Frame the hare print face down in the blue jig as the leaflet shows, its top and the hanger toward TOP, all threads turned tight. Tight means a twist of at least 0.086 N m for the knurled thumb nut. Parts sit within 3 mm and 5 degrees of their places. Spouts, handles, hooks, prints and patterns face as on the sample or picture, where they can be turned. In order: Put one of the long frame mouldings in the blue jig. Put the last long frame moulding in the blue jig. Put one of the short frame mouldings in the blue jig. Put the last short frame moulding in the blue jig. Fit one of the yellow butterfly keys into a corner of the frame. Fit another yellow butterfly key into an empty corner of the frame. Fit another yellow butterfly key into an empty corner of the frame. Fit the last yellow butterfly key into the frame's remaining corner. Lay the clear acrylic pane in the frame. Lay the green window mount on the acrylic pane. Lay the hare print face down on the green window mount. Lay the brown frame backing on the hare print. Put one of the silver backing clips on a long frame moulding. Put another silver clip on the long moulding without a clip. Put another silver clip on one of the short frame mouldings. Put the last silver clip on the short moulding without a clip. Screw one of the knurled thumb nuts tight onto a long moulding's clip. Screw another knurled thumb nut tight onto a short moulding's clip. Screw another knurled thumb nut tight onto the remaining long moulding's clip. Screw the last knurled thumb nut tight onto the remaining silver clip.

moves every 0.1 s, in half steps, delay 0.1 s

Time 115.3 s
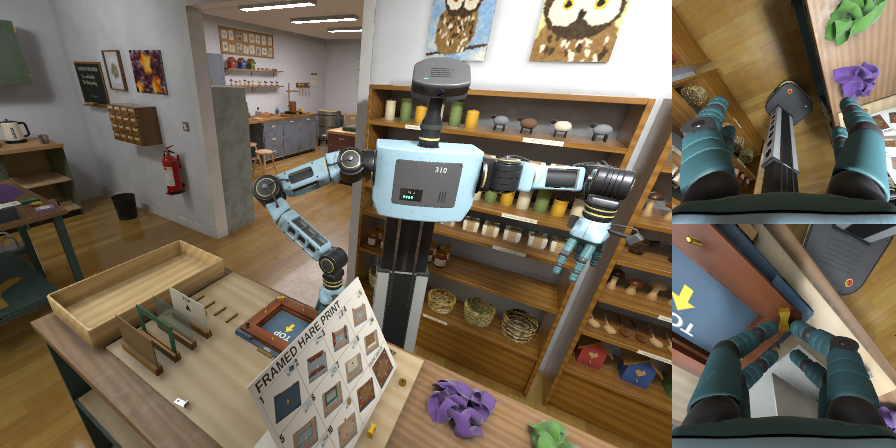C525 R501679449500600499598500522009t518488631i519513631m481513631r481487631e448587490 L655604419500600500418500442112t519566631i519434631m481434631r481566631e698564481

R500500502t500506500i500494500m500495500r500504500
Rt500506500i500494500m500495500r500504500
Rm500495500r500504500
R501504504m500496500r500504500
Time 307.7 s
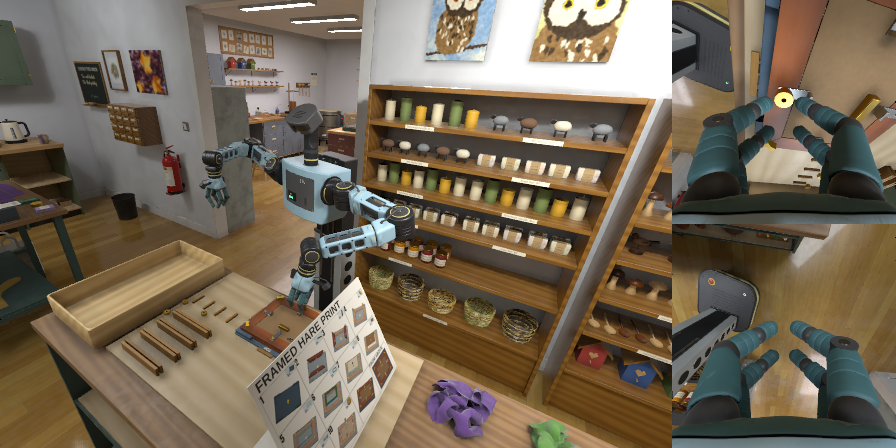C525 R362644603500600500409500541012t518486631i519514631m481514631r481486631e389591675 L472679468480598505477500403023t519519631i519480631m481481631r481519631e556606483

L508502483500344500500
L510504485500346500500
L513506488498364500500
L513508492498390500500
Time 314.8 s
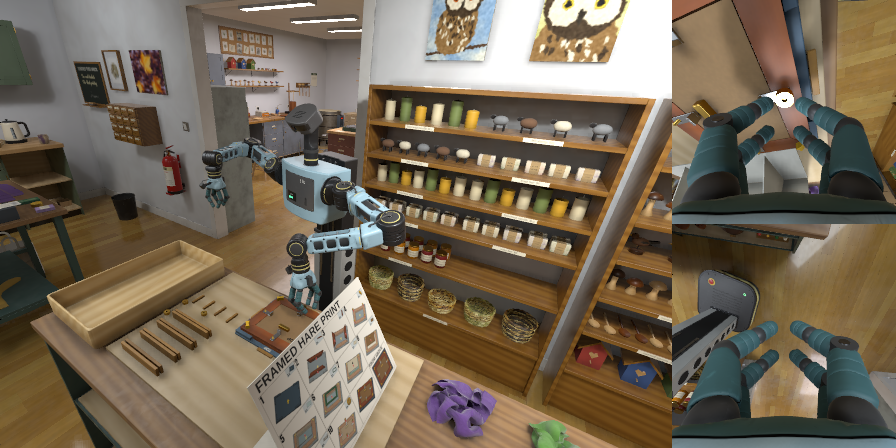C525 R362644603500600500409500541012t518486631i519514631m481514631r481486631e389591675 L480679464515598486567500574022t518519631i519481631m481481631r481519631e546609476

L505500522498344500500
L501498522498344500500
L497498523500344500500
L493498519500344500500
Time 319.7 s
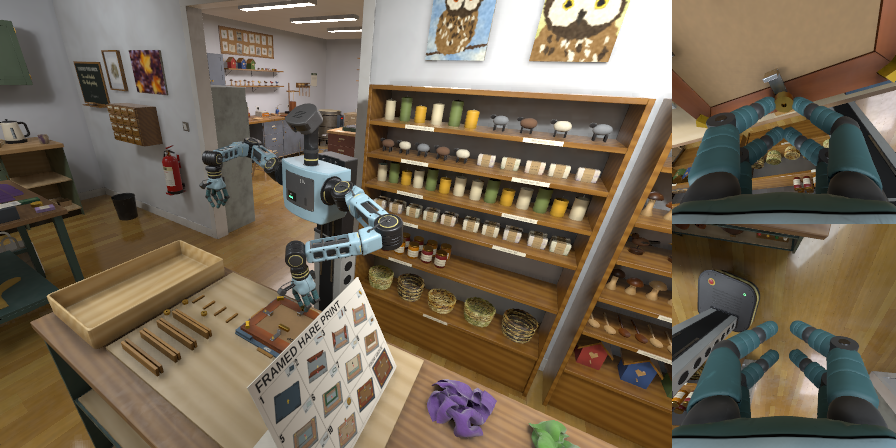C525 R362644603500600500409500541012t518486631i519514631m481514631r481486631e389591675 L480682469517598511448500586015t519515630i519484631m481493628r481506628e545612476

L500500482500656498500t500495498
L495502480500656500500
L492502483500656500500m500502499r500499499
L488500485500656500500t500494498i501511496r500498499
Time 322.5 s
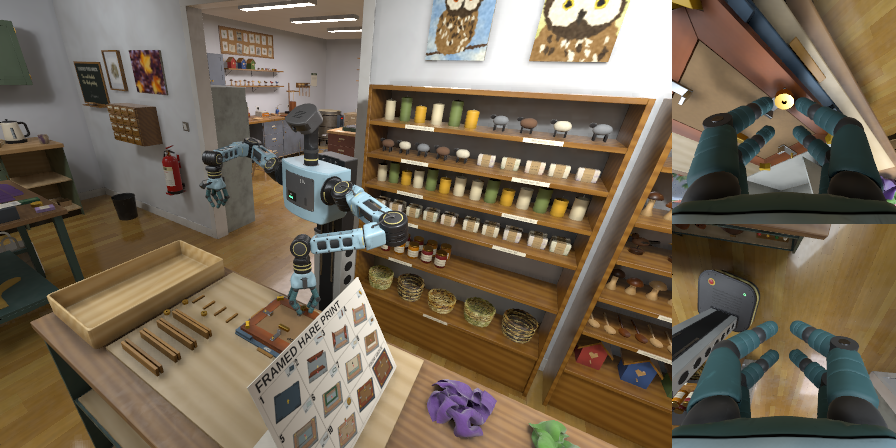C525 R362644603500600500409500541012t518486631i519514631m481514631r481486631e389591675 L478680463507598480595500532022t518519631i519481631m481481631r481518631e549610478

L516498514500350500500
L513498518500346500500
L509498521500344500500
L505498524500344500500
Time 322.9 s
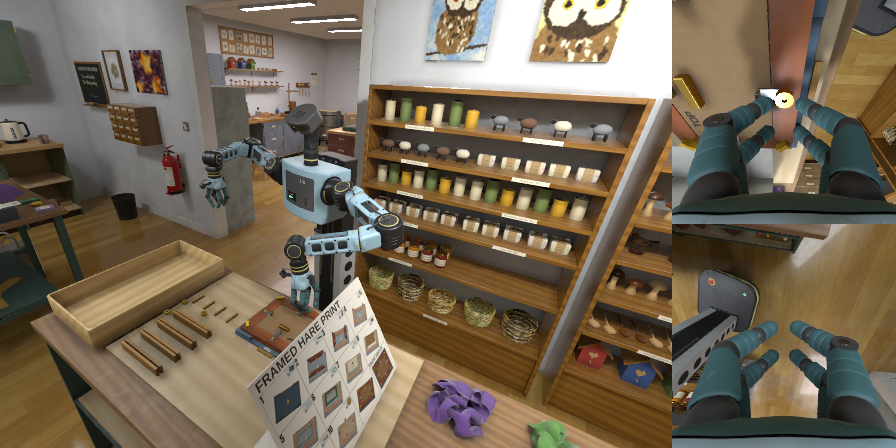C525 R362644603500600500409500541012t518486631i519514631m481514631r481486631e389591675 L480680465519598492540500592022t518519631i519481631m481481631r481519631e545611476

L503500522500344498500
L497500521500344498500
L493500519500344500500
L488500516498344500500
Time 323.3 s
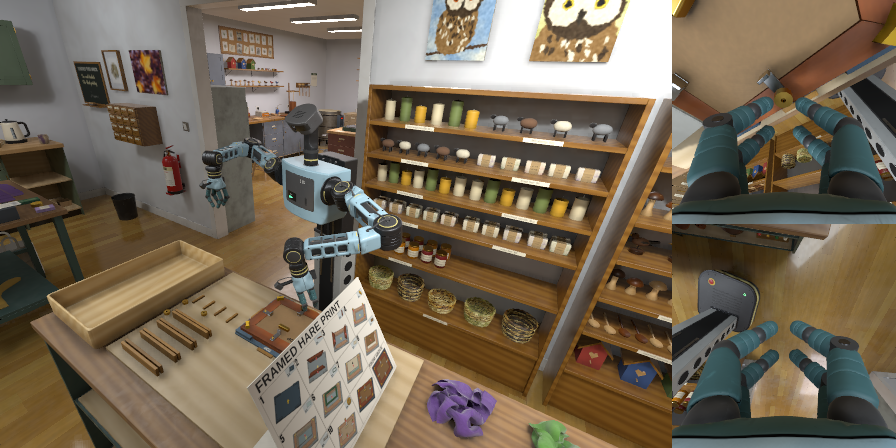C525 R362644603500600500409500541012t518486631i519514631m481514631r481486631e389591675 L480680469519598510454500589022t518519631i519481631m481481631r481519631e544612476

L486498514498344500500
L483500510500344500500
L480498505500344500500
L480498501500344500500
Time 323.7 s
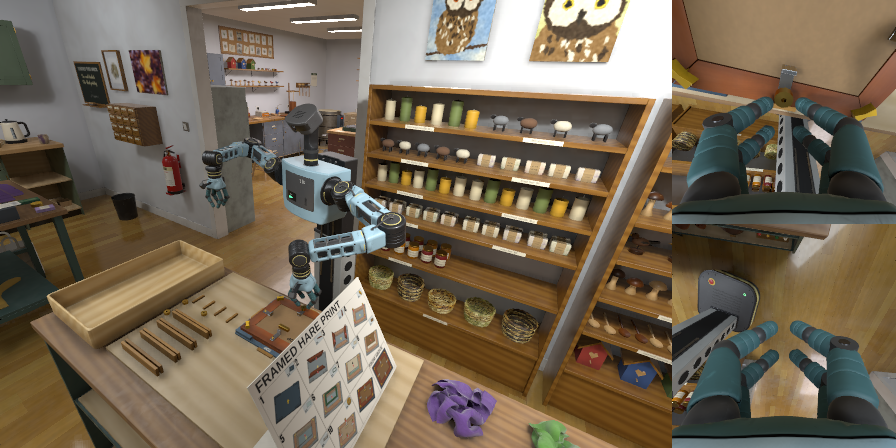C525 R362644603500600500409500541012t518486631i519514631m481514631r481486631e389591675 L478680471507598519405500532022t518519631i519481631m481481631r481519631e548611477

L481498496500344500500
L483498492500344502500
L486500488500342502500
L490500485500344502500
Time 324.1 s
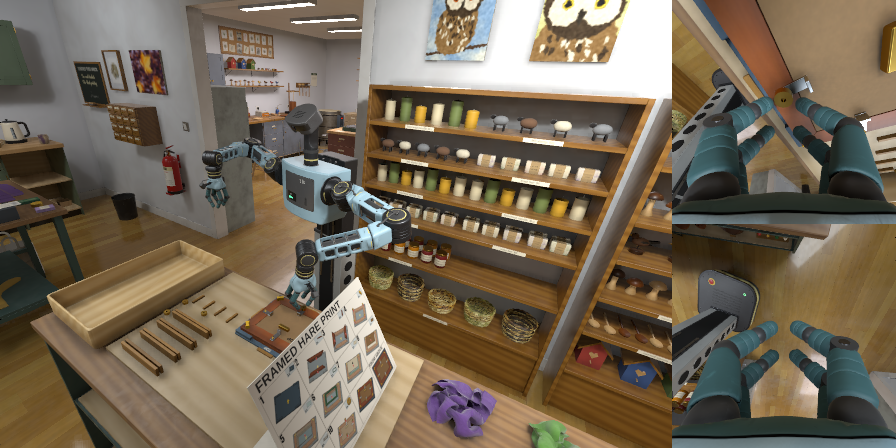C525 R362644603500600500409500541012t518486631i519514631m481514631r481486631e389591675 L474680471487598516422500438022t518519631i519481631m481481631r481519631e552608480

L494500483500344500500
L497498480500344500500
L501498480500344500500
L506500481500344502500
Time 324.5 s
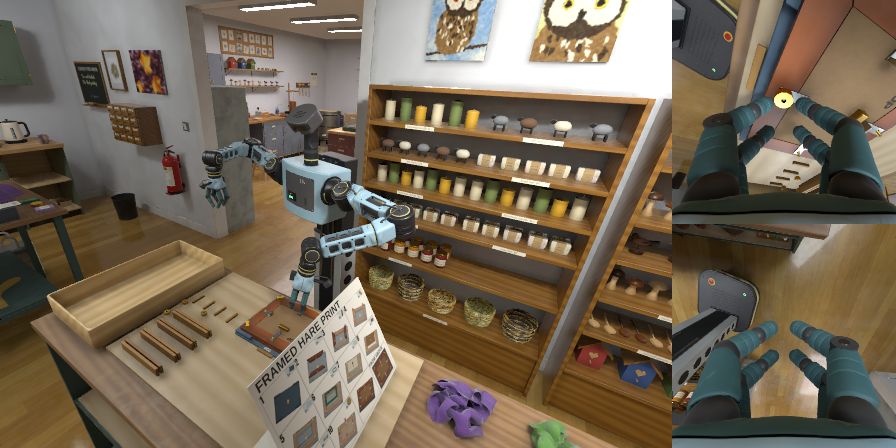C525 R362644603500600500409500541012t518486631i519514631m481514631r481486631e389591675 L472680467480598500498500400022t518519631i519481631m481481631r481519631e555605483

L508504483498342502500
L510506486498354502500
L513508490500376500500
L511506494500410500500
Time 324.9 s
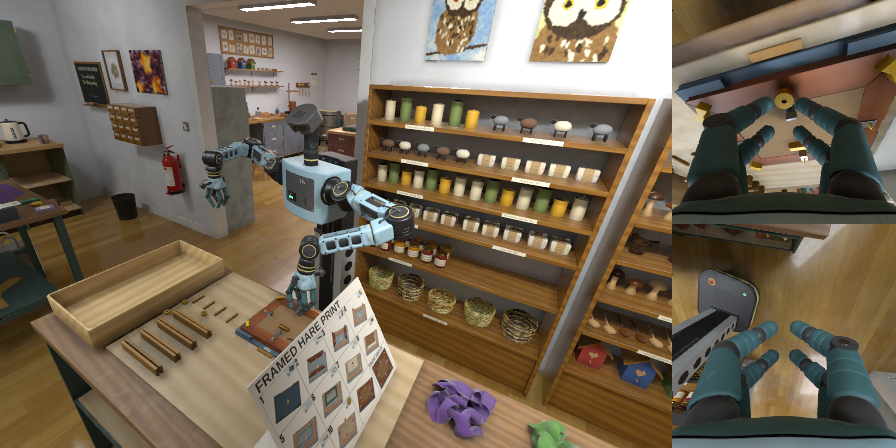C525 R362644603500600500409500541012t518486631i519514631m481514631r481486631e389591674 L473680464486598484575500433022t518519631i519481631m481481631r481519631e555606482

L508504499500448500500
hold
hold
hold
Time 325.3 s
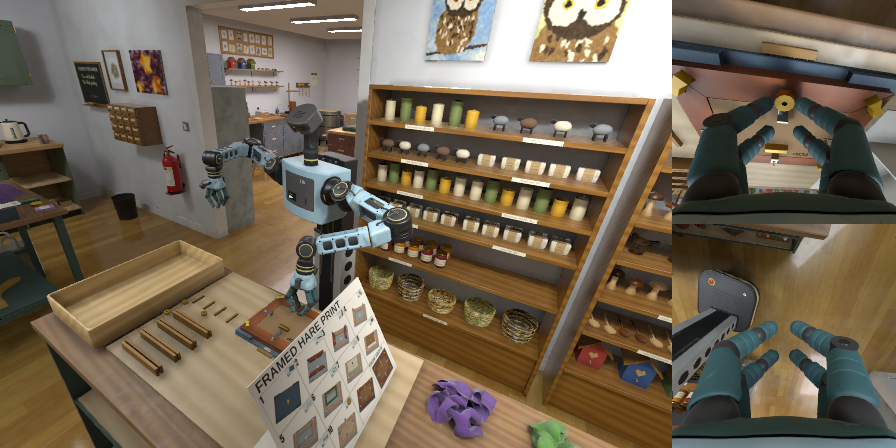C525 R362644603500600500409500541012t518486631i519514631m481514631r481486631e389591675 L475681463491598481591500459022t518519631i519481631m481481631r481519631e553608481

hold
L502500500t500496500i500504500m500504500r500496500
L500502500500506500500
L498502502500528500500t500496500i500504500
L495502505500556500500t500494498i500511496m500511496r500489496
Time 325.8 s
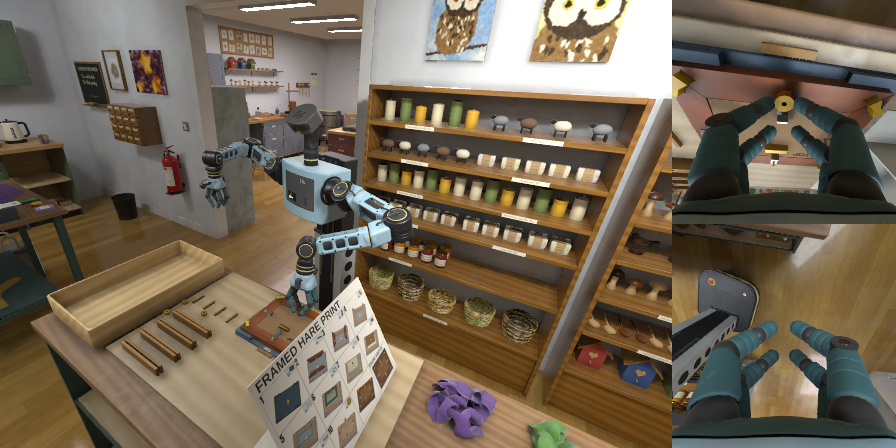C525 R362644603500600500409500541012t518486631i519514631m481514631r481486631e389591675 L475681463491598481591500458018t518517631i519483631m481484631r481516631e553608481

L491502509500596500500t500487494i500521490m500520490r500480490
L489502512500626500500t500485493i500523488m500521489r500479489
L490500517500646500500t500488495i500520491m500511494r500489494
L493498519500654502500t500488496m500510496r500490496
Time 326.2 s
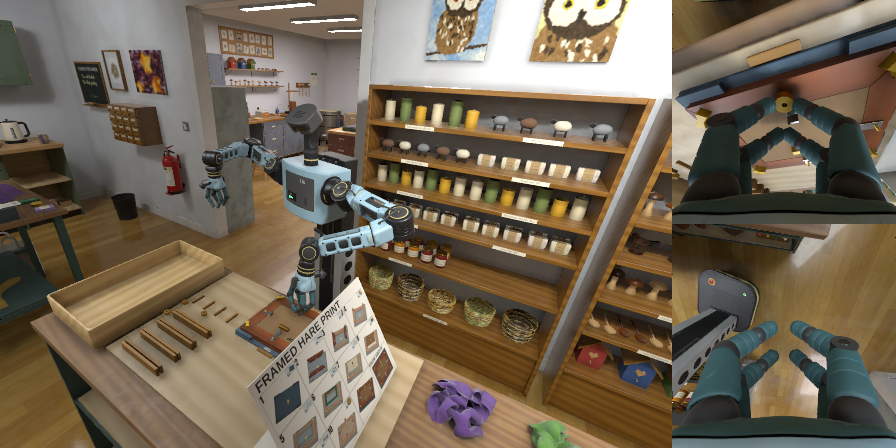C525 R362644603500600500409500541012t518486631i519514631m481514631r481486631e389591675 L473682465483598489557500418014t518515630i519485630m481494627r481506627e554606482

L499498520500656502500i500519492
L503500522500656502500
L507500521500656500500m500509496r500491496
L511500521500656500500t500490496i500517493m500508496r500492496
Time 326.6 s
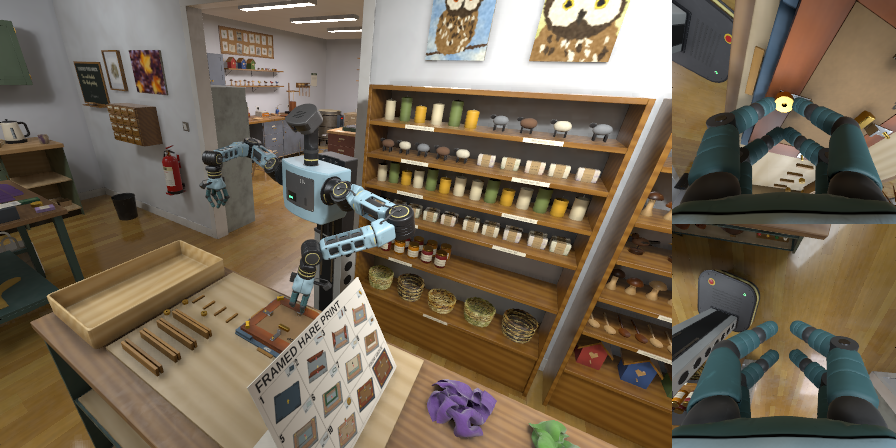C525 R362644603500600500409500541012t518486631i519514631m481514631r481486631e389591675 L472682468480598506473500404014t518515630i519485630m481494628r481506628e555606482

L514500516500658500500t500491497i500516494m500506497r500494497
L518500514500658502500i500515495m500505498r500495498
L519500509502658502500t500492498i500514495r500496498
L521500505500656500500m500504498
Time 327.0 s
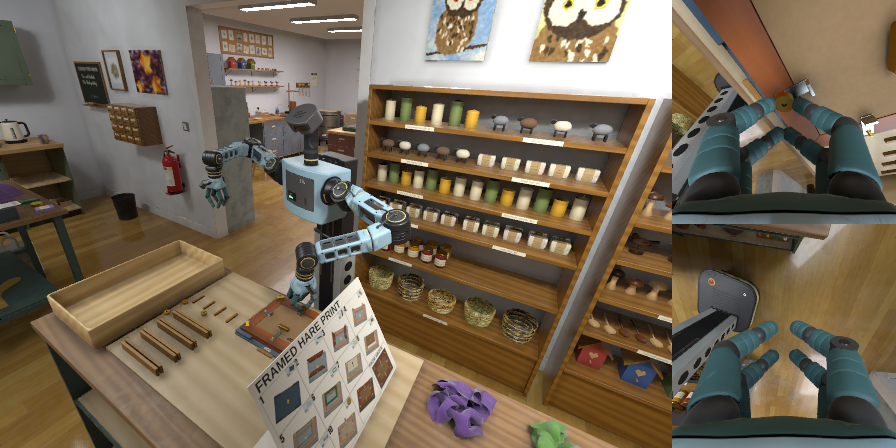C525 R362644603500600500409500541012t518486631i519514631m481514631r481486631e389591675 L475682471492598519408500460015t518515630i519484631m481494628r481506628e552609480

L520500501500656500500i500513495r500497498
L522500497500656500500t500493498i500512496m500503499r500498499e470516484
L519500491500656500500t500494498i500511496m500501499r500499499
L516500488500658500500t500495499i500510497r500499500
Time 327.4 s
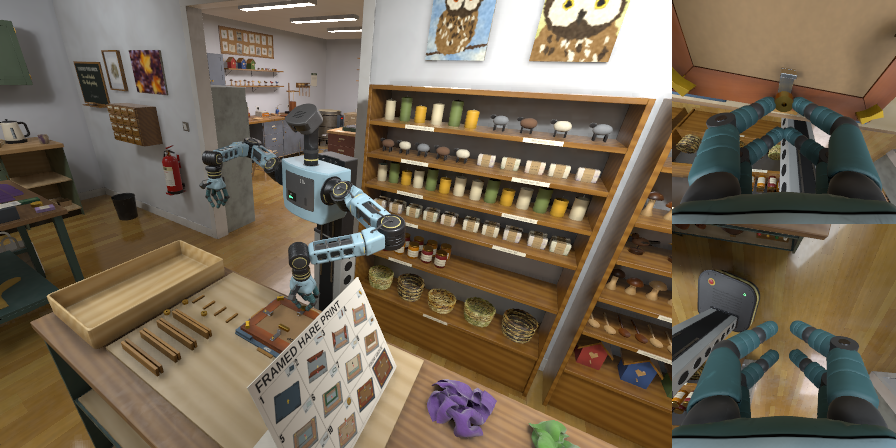C525 R362644603500600500409500541012t518486631i519514631m481514631r481486631e389591675 L478682471509598518411500545015t519515631i519484631m481494628r481507628e547613477

L514500484500658500500i500509497m500500499
L510500483500656498500t500496498m500500501r500499500
L506502481500656498500r500499500
L502502482500656498500i500508497r500501500
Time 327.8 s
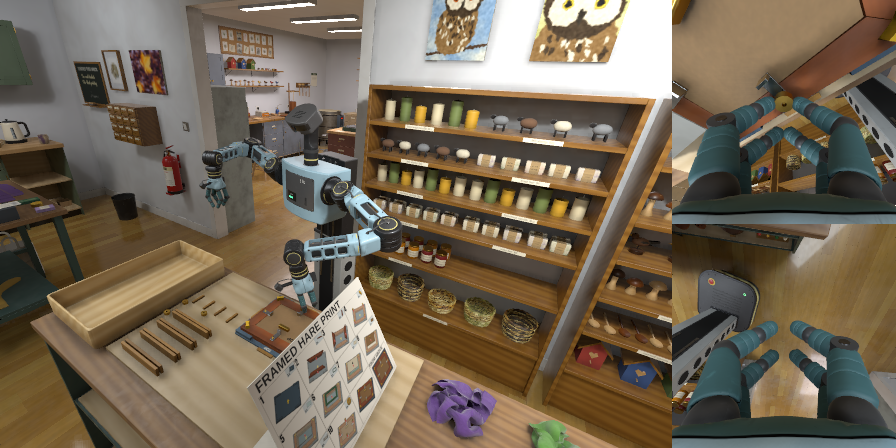C525 R362644603500600500409500541012t518486631i519514631m481514631r481486631e389591675 L481682468520598504479500598016t519516631i519484631m481492628r481507628e545614476

L498500482502656500500i501509497m500501500r500499500
L494500483502656500500t500494498i501511496m500503498r500497499
L488500485502656500500t500493498i501513495m500504497r500496498
L486500488500652500500i501513495r500496498
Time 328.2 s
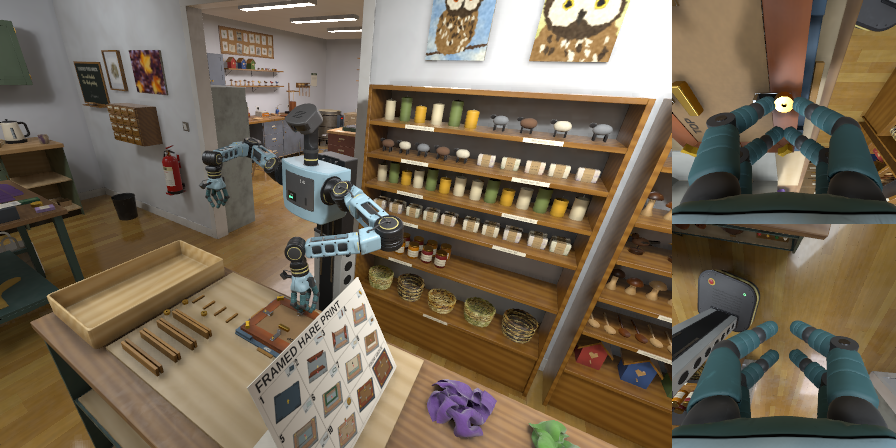C525 R362644603500600500409500541012t518486631i519514631m481514631r481486631e389591675 L480682464516598487562500578016t519516630i519484631m481493629r481507628e546613477

L485500492500634500500i501513495
L488500498498608500500i501513495m500504498
L492500499498570500500t500492498i501513495m500505498r500496498
Li501513495
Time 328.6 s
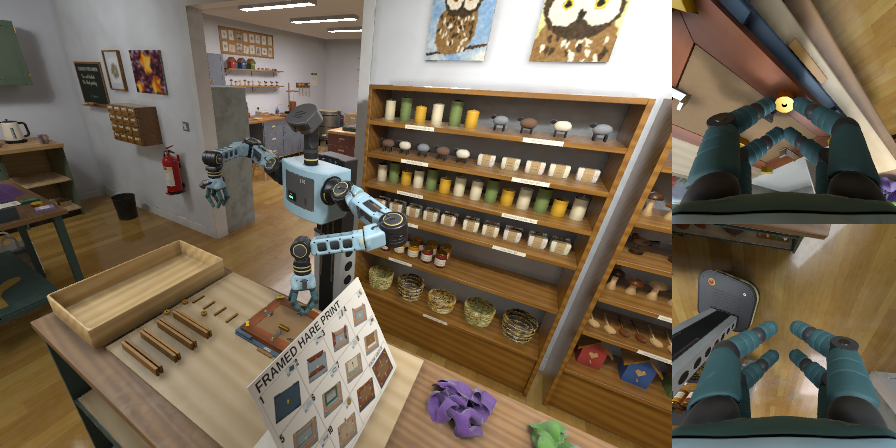C525 R362644603500600500409500541012t518486631i519514631m481514631r481486631e389591675 L477682463503598479599500516015t519516630i519485631m481493628r481506628e549611479

Lt500493498i501511496m500503499r500498499
Lt500496499i501507498m500498501r500502501
Li501506498
Li501507498
Lt500498499i501504499m500501500
Lt500499500i500501500r500499500
Lt500502500i500498500m500499500r500501500
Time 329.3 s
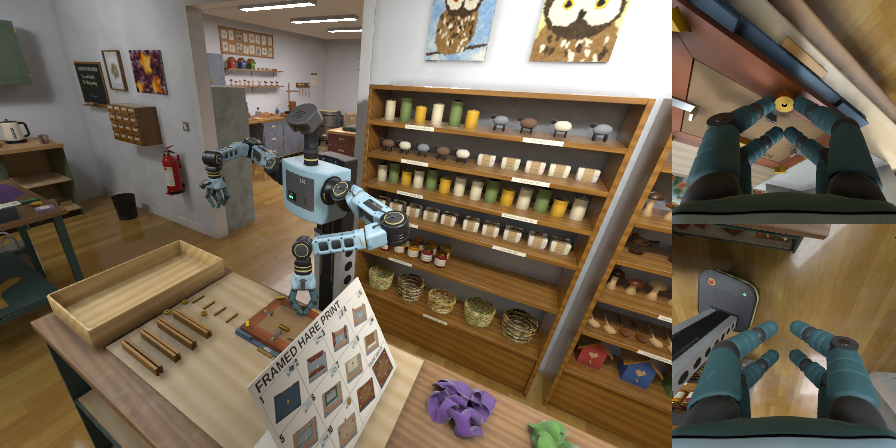C525 R362644603500600500409500541012t518486631i519514631m481514631r481486631e389591675 L477682463501598479600500507018t519517631i519483631m481492629r481508629e550610479

Lt500503500i500497500m500497500r500503500
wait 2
Lt500499500m500494501r500506501
Lt500499500m500493502r500507502
Lm500493502r500507502
hold
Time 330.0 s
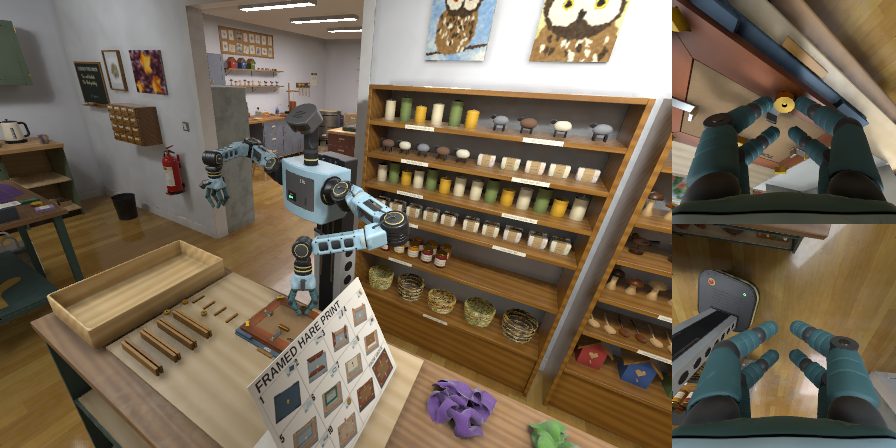C525 R362644603500600500409500541012t518486631i519514631m481514631r481486631e389591675 L477682463501598479600500507022t519519631i519481631m481486629r481514630e550610479

Lt500501500m500497501
hold
L504494501500488500500r500501500
L506486503502462500500
L511484505502428500500
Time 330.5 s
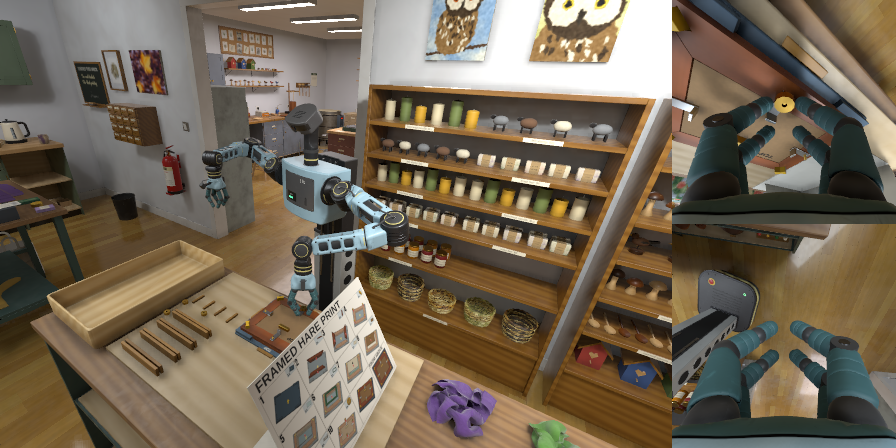C525 R362644603500600500409500541012t518486631i519514631m481514631r481486631e389591675 L477682463501598479600500508022t519519631i519481631m481482631r481518631e550610479

L513488506500394500500
L515494510500372500500
L516498512500360500500
L514500516500356500500e478510489
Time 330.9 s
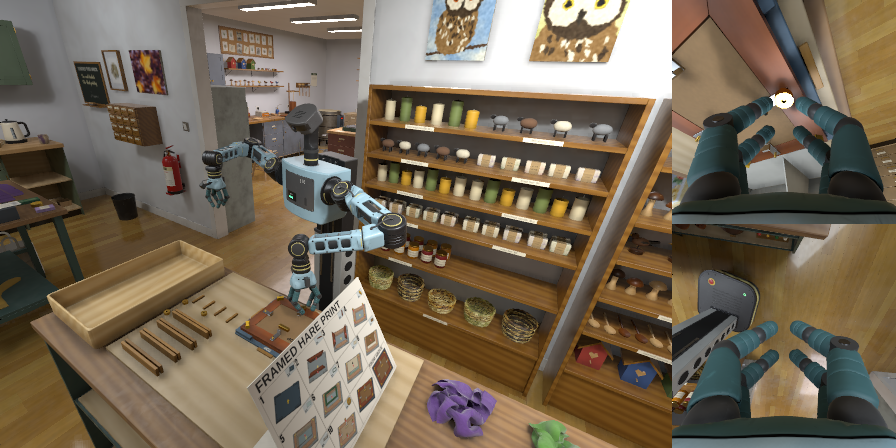C525 R362644603500600500409500541012t518486631i519514631m481514631r481486631e389591675 L479680464511598483583500555022t519519631i519481631m481482631r481519631e548612478

L511500519500354498500e485506490
L507498519500354498500
L503498520500354500500
L499500520498354500500
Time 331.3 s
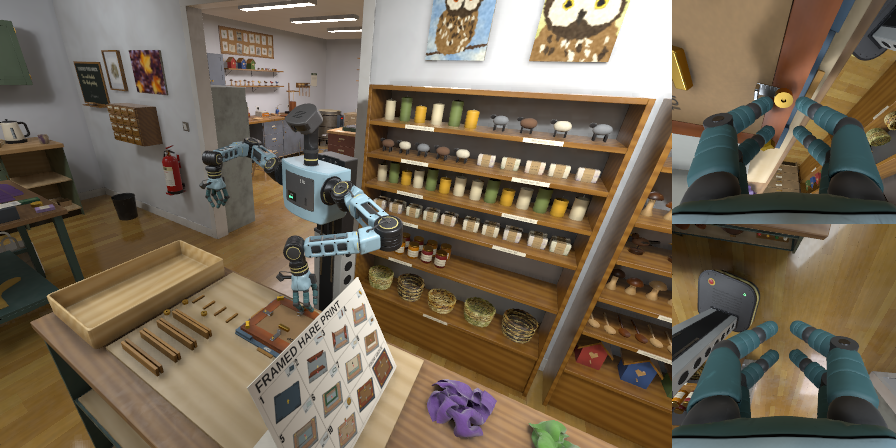C525 R362644603500600500409500541012t518486631i519514631m481514631r481486631e389591675 L481680467520598497517500599022t519519631i519481631m481482631r481519631e545613476

L495500521498354500500
L492500517500354498500
L488498516500354500500
L485498512500354500500
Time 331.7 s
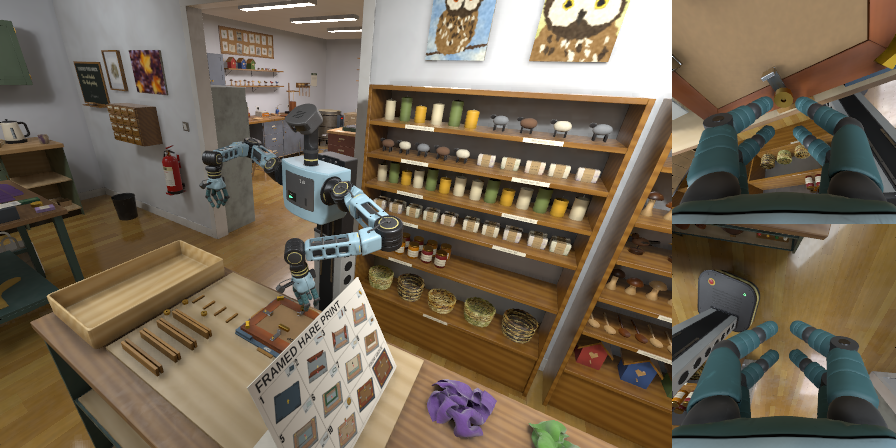C525 R362644603500600500409500541012t518486631i519514631m481514631r481486631e389591675 L480680470516598513439500579022t519519631i519481631m481482631r481519631e545613476

L483500508500354500500
L482500504500354500500
L482500500500354500500
L483500496500354500500
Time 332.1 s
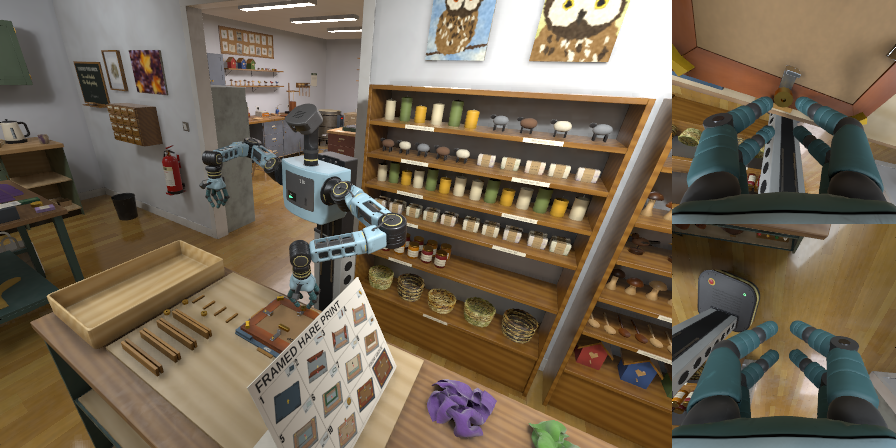C525 R362644603500600500409500541012t518486631i519514631m481514631r481486631e389591675 L477680472502598521400500508022t519519631i519481631m481482631r481519631e549611478

L483502492500354502500
L488506489500364500500
L491508491500384500500
L495506493500416500500
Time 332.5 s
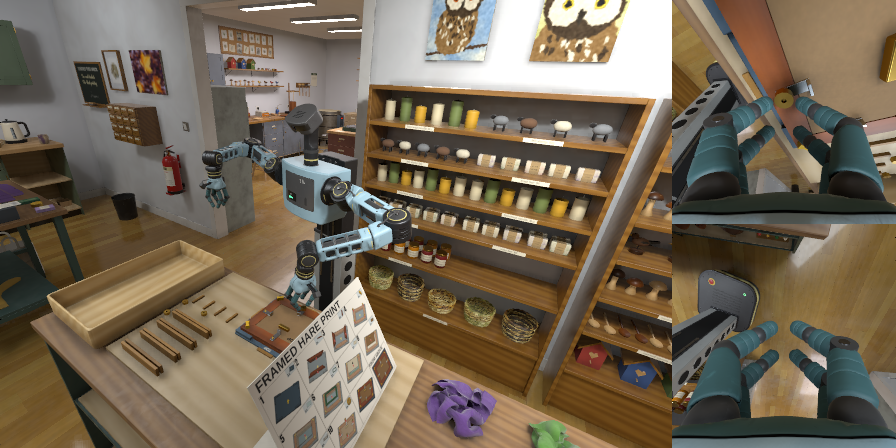C525 R362644603500600500409500541012t518486631i519514631m481514631r481486631e389591675 L474680471488598517420500440022t519519631i519481631m481482631r481519631e553608481

hold
hold
hold
hold
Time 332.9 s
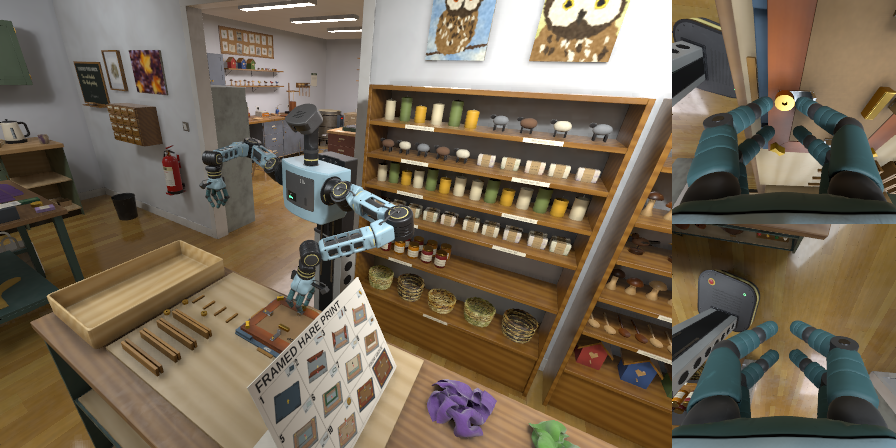C525 R362644603500600500409500541012t518486631i519514631m481514631r481486631e389591675 L473681469482598510454500411022t519519631i519481631m481482631r481519631e554606482

hold
L502502500t500496500i500506500m500505500r500496500
L502504500498498502500
Lt500496500m500505500r500496500
L502502502498502500500t500501500i500500499m500504500r500496500
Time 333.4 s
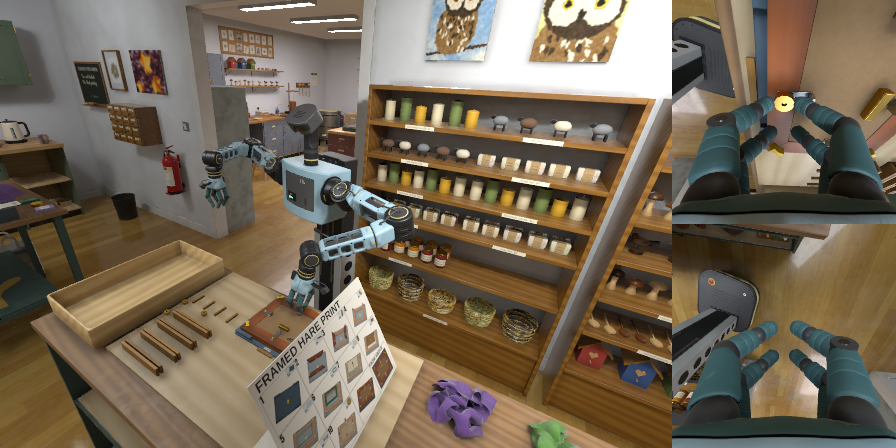C525 R362644603500600500409500541012t518486631i519514631m481514631r481486631e389591675 L473681469481598509455500411018t519517631i519483632m481484631r481516631e554606482

L505502505500524500500t500495498i500510496m500507497r500493497
L505502507500552500500t500485494i500524489m500520490r500480491
L510500511500586500500t500477489i500535480m500530481r500471482
L512500513500614500500t500476488i500536478m500526482r500474483
